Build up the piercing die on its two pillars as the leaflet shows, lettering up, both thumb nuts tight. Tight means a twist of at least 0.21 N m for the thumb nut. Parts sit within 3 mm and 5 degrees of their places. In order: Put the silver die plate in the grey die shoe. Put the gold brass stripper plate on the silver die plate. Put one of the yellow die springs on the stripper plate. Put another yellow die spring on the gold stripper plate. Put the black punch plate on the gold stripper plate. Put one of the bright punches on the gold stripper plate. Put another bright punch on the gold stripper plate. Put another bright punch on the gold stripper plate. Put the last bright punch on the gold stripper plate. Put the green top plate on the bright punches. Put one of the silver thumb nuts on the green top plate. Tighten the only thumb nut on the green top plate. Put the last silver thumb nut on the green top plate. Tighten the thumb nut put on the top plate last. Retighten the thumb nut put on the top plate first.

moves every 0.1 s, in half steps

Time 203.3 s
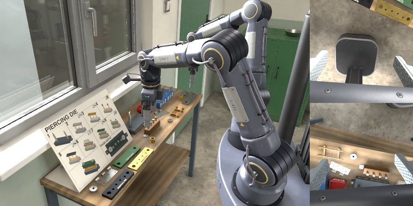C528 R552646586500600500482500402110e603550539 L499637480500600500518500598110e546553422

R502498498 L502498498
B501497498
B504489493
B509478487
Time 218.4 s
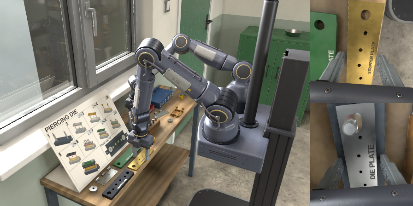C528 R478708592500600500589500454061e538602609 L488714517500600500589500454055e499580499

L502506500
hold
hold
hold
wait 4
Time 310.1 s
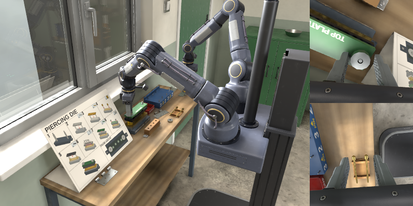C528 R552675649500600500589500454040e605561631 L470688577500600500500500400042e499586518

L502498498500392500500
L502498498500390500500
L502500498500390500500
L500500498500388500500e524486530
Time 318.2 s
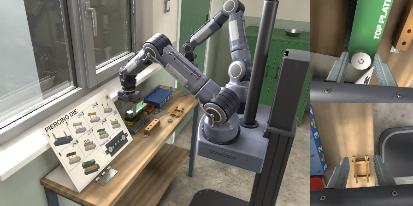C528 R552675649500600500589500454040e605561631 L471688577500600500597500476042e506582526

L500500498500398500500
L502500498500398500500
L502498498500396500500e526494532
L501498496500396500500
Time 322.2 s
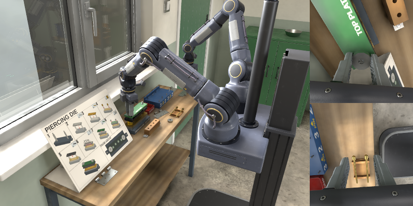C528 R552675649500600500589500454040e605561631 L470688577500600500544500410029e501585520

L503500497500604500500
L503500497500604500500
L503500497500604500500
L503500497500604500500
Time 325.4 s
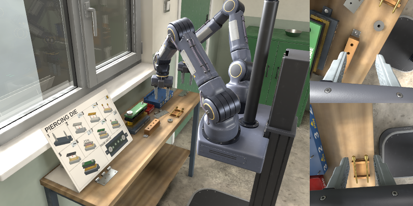C528 R552676649500600500589500454040e605561631 L515676597500600500600500495048e529568536

L557524522502396500500e558504545
L545538518500398498500e551514548
L536550514500398498500
L527558510500396500500
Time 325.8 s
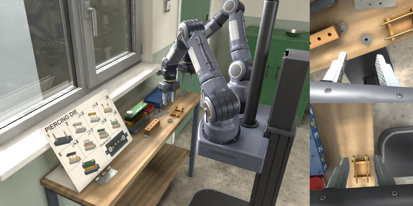C528 R552675649500600500589500454040e605561631 L523684601500600500581500559048e541571547

L519562506500398500500
L514564503502396500500
L508560502502402500500
L504548499502424500500
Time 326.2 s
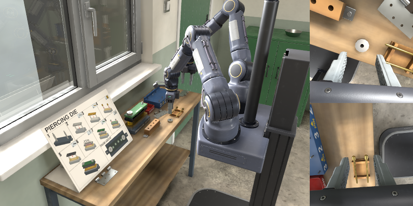C528 R552675649500600500589500454040e605561631 L526699602500600500512500599048e549579557

L502532498500448500500
L501514496500474500500
hold
hold
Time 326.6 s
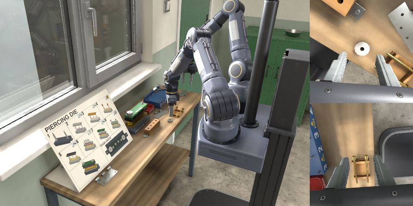C528 R552675649500600500589500454040e605561631 L526702602500600500495500600048e551582559

hold
L502510498500492500500
L502520500500480500500
L500528500500474500500
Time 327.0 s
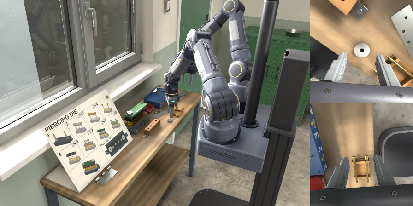C528 R552675649500600500589500454040e605561631 L526705602500600500485500599048e552584561

L500530498502472500500
L500530498502480500500
L500526498500490500500
L500522498
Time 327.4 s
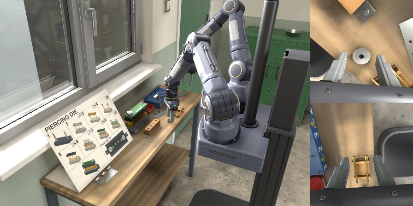C528 R552675649500600500589500454040e605561631 L526711602500600500473500596048e552588563

L500518498
L500516498
L500512498
L500506498
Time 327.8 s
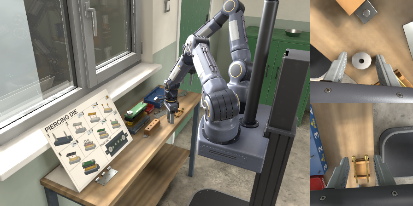C528 R552675649500600500589500454040e605561631 L526714602500600500473500596048e551591565

hold
hold
L502498498500500500460
L502498498500500500460
L500498498500500500460
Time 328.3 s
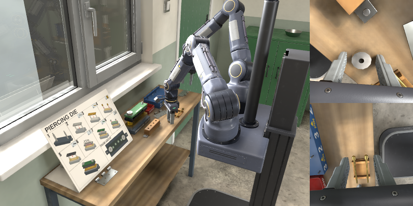C528 R552675649500600500589500454040e605561631 L527715602500600500473500596048e551592565

hold
L501500496502500500460
hold
L501496496
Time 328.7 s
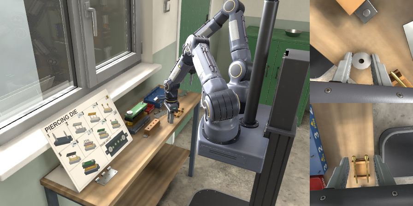C528 R552675649500600500589500454040e605561631 L527715602500600501473499596031e551591565

L500484498
L500464498
L500434498
L498410498500496500500
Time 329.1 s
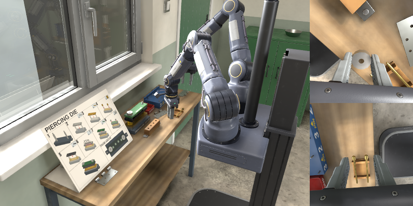C528 R552675649500600500589500454040e605561631 L526704602500600501473499596031e552586562

L492400500500476500500
L482404500498450500500
L462412504498424500500
L443424506500406500500
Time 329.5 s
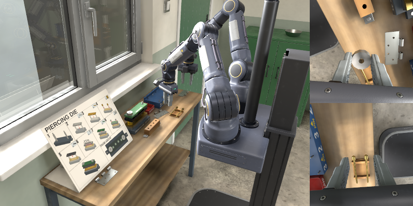C528 R553675649500600500589500454040e605561631 L520685603500600500435500576031e557576556

L425444508500396500500
L414466508500396500500
L406484508500394500500
L406496510502398502500
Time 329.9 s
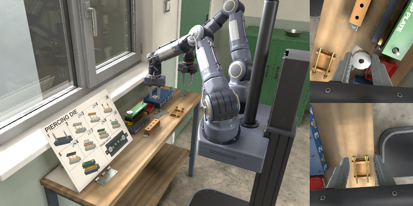C528 R552675649500600500589500454040e605561631 L504678605501600500401501516031e553581559

L414502508502408502500
L423506508500416500500
L446508505500438500500
L469510501500460502500
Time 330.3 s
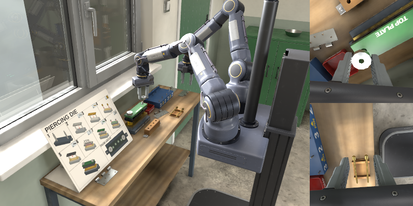C528 R552675649500600500589500454040e605561631 L487680607501600500411500454031e544591563

L490506500502482502500
hold
hold
hold
L501500496
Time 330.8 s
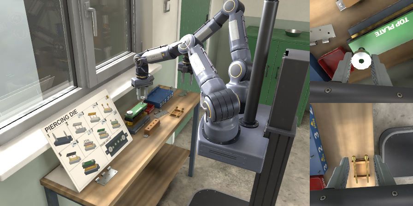C528 R552675649500600500589500454040e605561631 L486681608500600500413500450031e544592563

L500504498
L500506498
L500508498
L500508498
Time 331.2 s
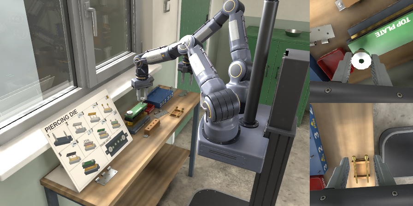C528 R552675649500600500589500454040e605561631 L486683608500600500413500450031e544593563

L500508498
L500508498
L501508496
L501508496
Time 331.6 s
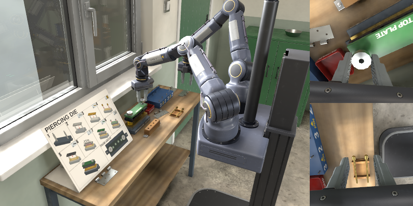C528 R552675649500600500589500454040e605561631 L486685608500600500413500450031e543594564

L500508498
L502508498
L502506498
L502504498
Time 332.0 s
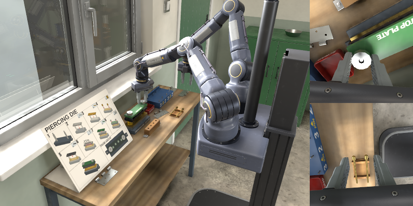C528 R552675649500600500589500454040e605561631 L486687608500600500413500450031e543595564

hold
hold
L500500498500546500500e494502499
L500500498500594500500
L500500498500612500500
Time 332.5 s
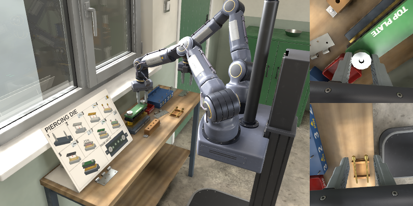C528 R553675649500600500589500454040e605561631 L486687608500600500402500482031e542594563

L500500498500612500500
L500500498500610500500
L501500496500612500500
L501500496500612500500
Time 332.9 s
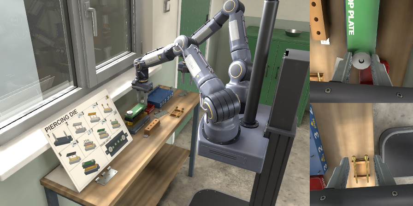C528 R552675649500600500589500454040e605561631 L486687608500600500421500561031e537591560

L500500498500612500500
L500500498500612500500e480496489
L500500498500612500500
L500500498500612500500
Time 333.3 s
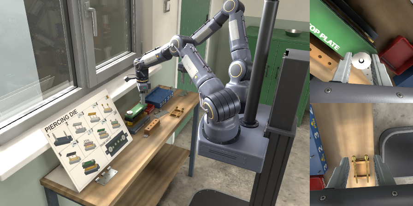C528 R552675649500600500589500454040e604561631 L486687608500600500492500600031e532589557

L500500498500610500500
L500500498500610500500
L500500498500612500500
L500500498500612500500
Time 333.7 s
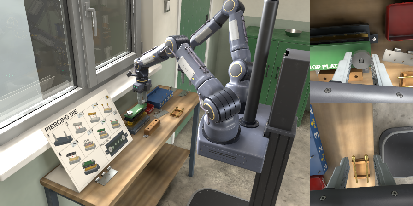C528 R552675649500600500589500454040e604561631 L486687607500600500568500573031e527588553

L500500498500612500500
L500500498500612500500
L500500498500614500500
L500500498500612500500
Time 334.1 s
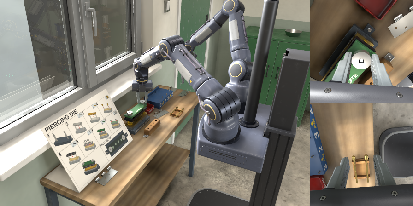C528 R552675649500600500589500454040e604561631 L486687607500600500600500498031e521589549

L500500498500612500500e482506488
L500500498500612500500
L500500498500612500500
L500500498502612500500
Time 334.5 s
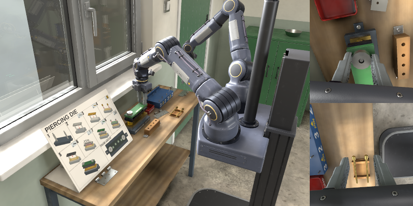C528 R552675649500600500589500454040e604561631 L486687607500600500566500425031e517590546

L500500498502612500500
L500500498500612500500
L500500498500612500500
L502500498500612500500
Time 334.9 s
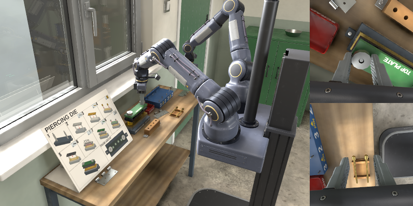C528 R552675649500600500589500454040e604561631 L486687608500600500487500401031e512592543

L502500498500610500500
L502498498500612500500
L502498498500606500500
L500498498500566500500
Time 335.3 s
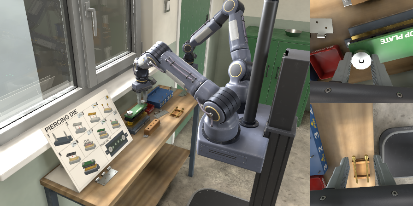C528 R552675649500600500589500454040e605561631 L486687608500600500419500441031e508595540

hold
hold
hold
L500500498500494500511
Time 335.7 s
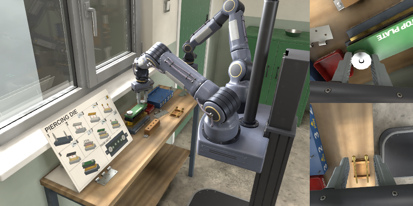C528 R552675649500600500589500454040e605560631 L486687608500600500414500449031e507595540

L500500498500480500500
L500500498500444500500
L500500498500408500500
L501498496500392500500
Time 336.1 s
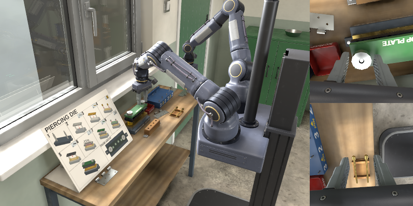C528 R552675649500600500589500454040e604561631 L486687608500600500441500420042e509594541

L503496497502392500500
L503498497500388500500
L500498498500390500500
L500498498500390500500e526492520
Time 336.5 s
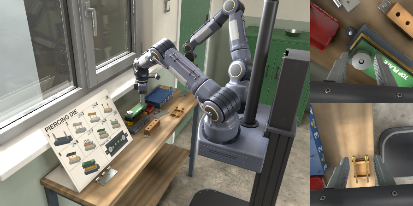C528 R552675649500600500589500454040e605561631 L486687608500600500518500402042e513591544

L500498498500390500500
L501498496500388500500
L501498496500390500500
L500498498500388500500
